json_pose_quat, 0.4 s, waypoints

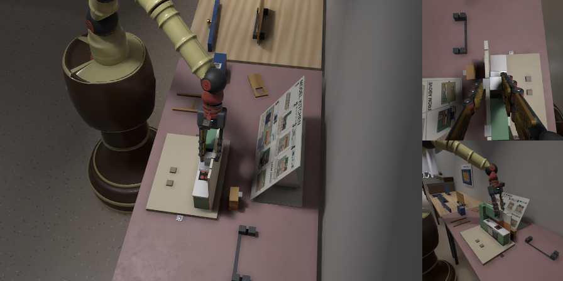R 457 -604 231, -7 -34 -94, -98 18 0, 36. Base. Camera 474 -1525 1511, -1 61 -79, 100 -2 -2
{"arm": {"position": [0.457, -0.604, 0.231], "rotation": [0.137, 0.628, -0.757, 0.112], "gripper": 0.036}, "base": [0.000, 0.000, 0.000]}

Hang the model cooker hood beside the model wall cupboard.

{"arm": {"position": [0.457, -0.606, 0.225], "rotation": [0.137, 0.625, -0.760, 0.115], "gripper": 0.028}, "base": [0.001, 0.001, 0.000]}
